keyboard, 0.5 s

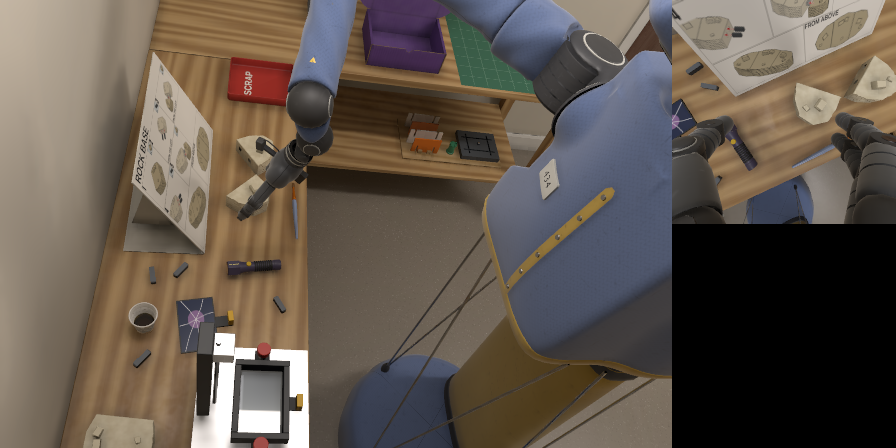R 30 1131 916, -35 92 15, 42 1 91, 134, tips 0 -79 177, 15 78 178, -15 78 178. Base. Camera 1290, 15 79 59, 98 -18 0

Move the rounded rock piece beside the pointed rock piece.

> a3 f53 w68 i1 e15 j1
